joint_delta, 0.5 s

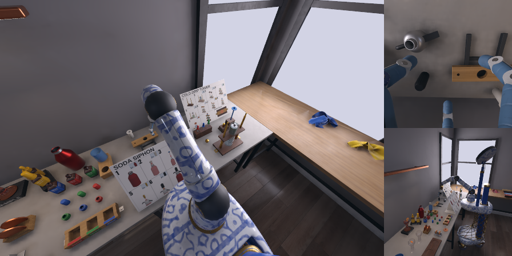R joints -7 46 -12 77 9 57 -68, 620 -7 142, 1 -1 -100, 48 88 -1, 106, tips 0 -61 146, 53 30 147, -53 30 147. Torso joints 587. Base. Camera 7 110 789, 56 -35 -75, -53 -85 0

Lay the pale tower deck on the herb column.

R452645520332502520572501t500500500i500500500m500500500 B500500500
